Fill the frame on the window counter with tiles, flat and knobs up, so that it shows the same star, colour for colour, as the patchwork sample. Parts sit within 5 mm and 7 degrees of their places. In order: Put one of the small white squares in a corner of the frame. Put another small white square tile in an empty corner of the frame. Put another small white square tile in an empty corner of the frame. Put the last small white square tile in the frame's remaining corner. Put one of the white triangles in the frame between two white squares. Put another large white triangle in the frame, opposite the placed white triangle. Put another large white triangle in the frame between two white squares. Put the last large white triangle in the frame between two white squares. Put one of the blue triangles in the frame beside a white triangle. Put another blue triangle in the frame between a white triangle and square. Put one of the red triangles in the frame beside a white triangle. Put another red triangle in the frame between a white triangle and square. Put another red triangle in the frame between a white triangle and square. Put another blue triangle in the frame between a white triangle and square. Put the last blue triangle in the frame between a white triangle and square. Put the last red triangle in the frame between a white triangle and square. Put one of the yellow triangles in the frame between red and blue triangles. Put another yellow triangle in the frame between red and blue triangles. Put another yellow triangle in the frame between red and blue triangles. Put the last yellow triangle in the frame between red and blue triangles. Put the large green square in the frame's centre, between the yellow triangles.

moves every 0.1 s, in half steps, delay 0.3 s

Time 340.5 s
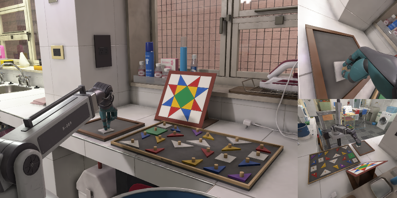C512 R444600561500600500502500600008t515535622i524558622m506558623r491532578l481532570e437554511

Rt501508498i500495499m500499499r500499498l501500499
Rm500499499r500499496l501499497
Rt501506498m500498499r500499496l502499496
Rr500499496l501499496
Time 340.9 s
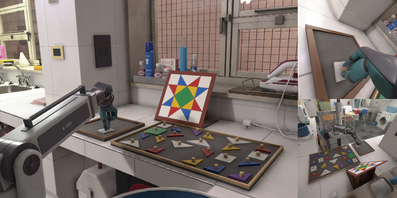C512 R444600561500600500502500600007t515534622i524557622m506555623r491532578l481532570e437554511

R502498501r500499496
R502486501r500499496
R500470500
R497462501497500501500
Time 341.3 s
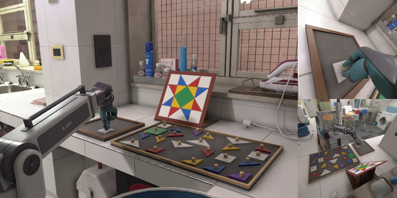C512 R444600561500600500502500600005t515536622i525557622m506555622r491530574l482531565e437554511

R494464505
R482474511
R467484519
R454492525500498500500
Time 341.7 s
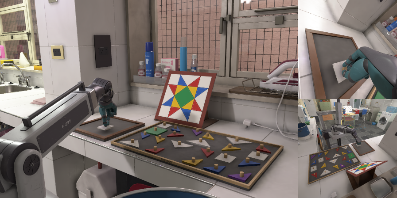C512 R443593561500600500502500600005t515536622i524557622m506555622r492530572l482531564e437548512

R442498532
R432500537502498501500
R429502539502496501500
R432506535
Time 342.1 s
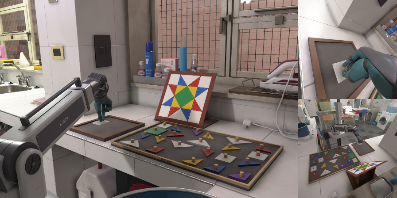C512 R434590566500600499501501600005t515536622i524557622m506555622r492530572l482531564e429546517

R440508531499498502500t503505499i498496499r500500498l501500500
R452510527t503506498
R462514522r500500497l501500499
R475512513502498501500t502506498m500500499r500500498
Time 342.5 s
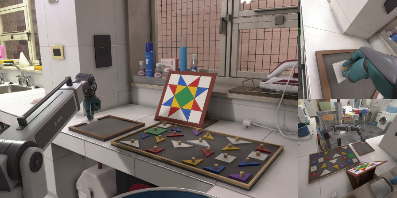C512 R419591574500600500499500600005t515536622i524557622m506554622r492530572l482531564e417547524

R485508508m500501500l501501500
R494504505
R501502503
hold
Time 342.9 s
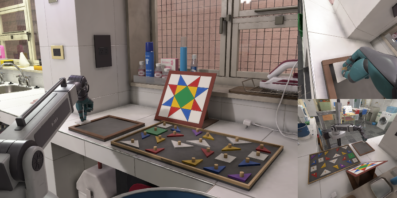C512 R411593578500600500498500600005t515536622i523557622m506554622r492530570l483531562e412549527

hold
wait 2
R504508499500498500500
R505516497500496500500
R504518499
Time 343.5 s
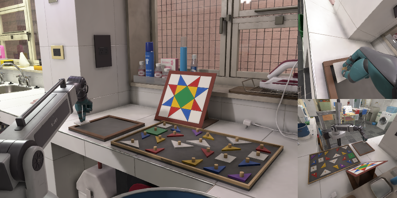C512 R410594579500600500498500600005t515536622i523557622m506555622r492530570l483531562e412549527

R504516499
R503514499
R502512501
R499510502
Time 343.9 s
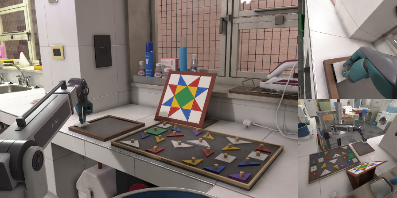C512 R410597578500600500496500600005t515536622i523557622m506555622r492530570l483531562e412552527

R498506499
hold
R500502500t501504499i500497499m500499500
Rt500501500i500499500m500499500r500500499
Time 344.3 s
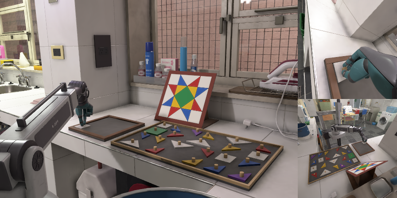C512 R410600578500600500497500600005t515536622i523557622m506555622r492530570l483531562e412554527

Rt500499500i500501500m500501500r500500501
Rr499500500
Rt500499500i500501500m500502500r500500499
Ri500501500m500502500r500500499
Rt500497500i500503501m500504500
Rt500495500i500506501m500507500r500500502l500500502
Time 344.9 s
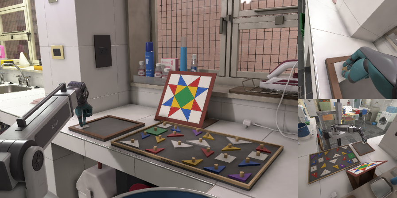C512 R410600578500600500497500600009t515534622i524558622m506557622r492530571l483531563e412554527

Rt500496500i500506501m500507501r500501503
Rt500499499r500500504l499501504
Rm500502500r499501503l499501504
Rr499501504l500501505
Rl500500504
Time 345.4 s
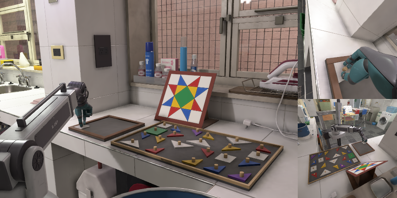C512 R410600578500600500497500600020t515530622i524565623m506564623r492530574l482531565e412554527

hold
hold
R502486501t500499501i500501500m500501501
R504472501
R508466500m500501500
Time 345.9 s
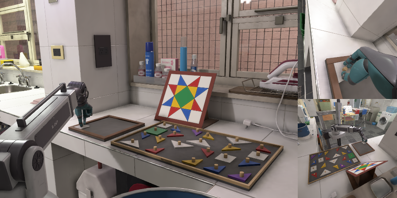C512 R410600578500600500497500600019t515530621i524565623m506565623r491531578l482532570e412554527

R515468500
R530476499500504500500
R549486498500506500500
R571494499499510502500
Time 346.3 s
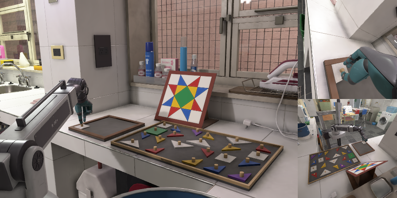C512 R411594578500600500497500600021t515529622i524566623m506566623r491531578l482532570e413549527

R589498498500512500500
R597500497500512500500
R604502497500514500500
R608502496498516499500
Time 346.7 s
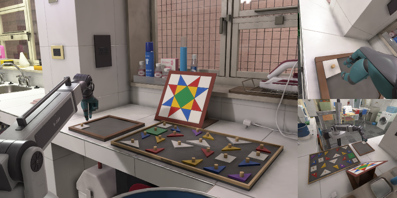C512 R423591578499600500503500600021t515529622i524566623m506566623r491531578l482532570e423547527

R608500496499516497500
R608500498501514498500
R606500497500514500500
R606500497500514500500
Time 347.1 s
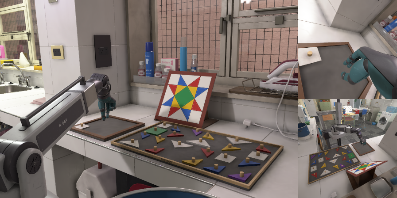C512 R446591577499600500513501599021t515529622i524566623m506566623r491531578l482532570e440547527

R608500498501514498500
R608500496501514498500
R606500496501516498500
R606500497499516497500
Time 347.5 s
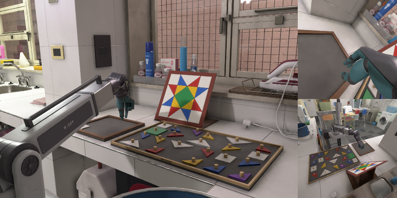C512 R469591576499600500524500597021t515529622i524566623m506566623r491531578l482532570e458547528

R603502499499514497500
R597506499501512498500
R589512497501512498500
R572516497500510500500
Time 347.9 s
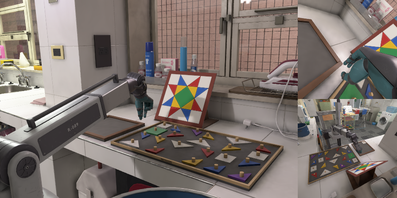C512 R493591575499600500535501594021t515529622i524566623m506566623r491531578l482532570e476546529

R555516498500508500500
R538514499501506498500
R523512501501504498500
R511506499
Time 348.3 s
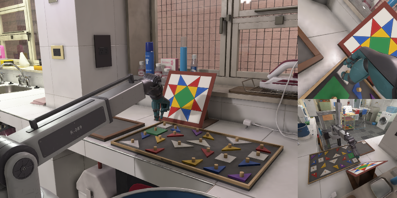C512 R511594575499600500542501591021t515529622i524566623m506566623r491531578l482532570e489549530

R504502499
hold
hold
R500508500
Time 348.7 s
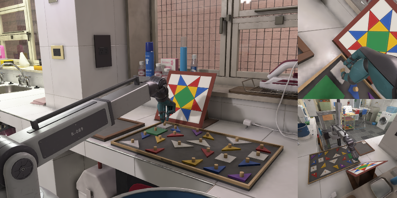C512 R515596575500600500544500590021t515529622i524566623m506566623r491531578l482532570e491550530

R503518499t500503500i500496499m500498500
R503520499t500506500i500492499m500495500
R502516501t500506500i500494499m500495500
Rt500505500m500495500
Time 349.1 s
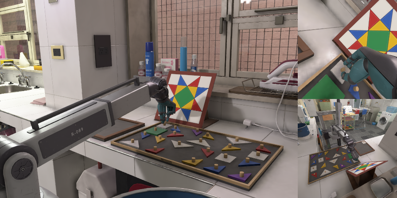C512 R516598574500600500544500590020t515530622i524565623m506566623r491531578l482532570e491552530

R500502500t500505500i500497500m500495500
Rt500500499i500495499m500495500
Ri499500500m500495500
Ri500501500m500495500
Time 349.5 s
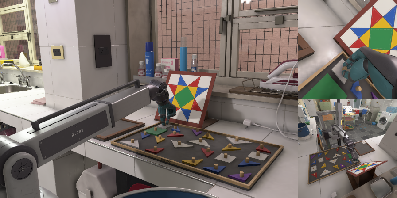C512 R516600574500600500544500590008t515536623i524559622m506559623r491531578l482532570e491553530

Rt501503500i500499500m500500499
Rt501507498i500496499m500499499r500499497l501500499
Rm500500499r500499496l501500497
Rm500498499r500499496l501499497
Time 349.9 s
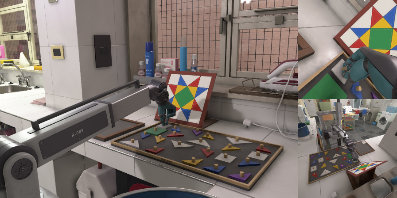C512 R516600574500600500544500590007t515535622i524558622m506555623r491531578l482532570e491554530

Rt500504499i499496499r500499496l501500497
R500498500r500499496l501500497
R500484500r500499496
R500468500
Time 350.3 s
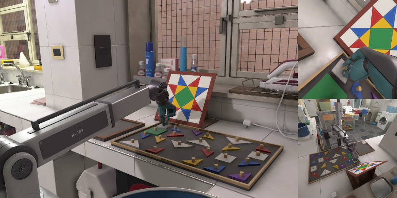C512 R516600574500600500544500590005t515536622i524558622m506555622r491530574l482531566e491554530

R497460503
R492460506
R477470512
R462482520500502500500
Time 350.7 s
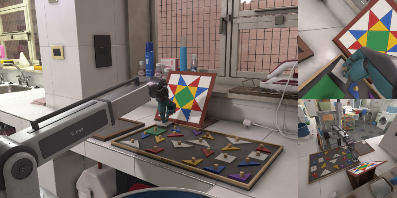C512 R515594575500600500544500590005t514536622i524557622m506555622r491529572l482531564e490548530

R445492529
R433498533500502500500t502505498m500499500r500500498
R423500539500502500500
R415502543500502500500
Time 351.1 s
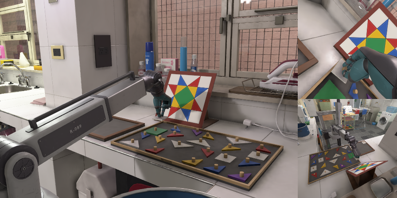C512 R507590579500600500545500589005t514536622i524557622m506555622r491529572l482531564e483545533

R415502543500502500500t501506498r500500498l501500500
R415500543499502502500
R415498543499502502500r500500498
R415500543500502500500r500500498l501500500
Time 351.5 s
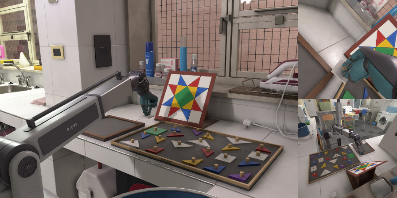C512 R489590588500600500547500588005t515536622i524557622m506555623r492529571l482531563e467545541

R415500543502502501500
R415500543501504503500
R416500541
R416502541500502500500
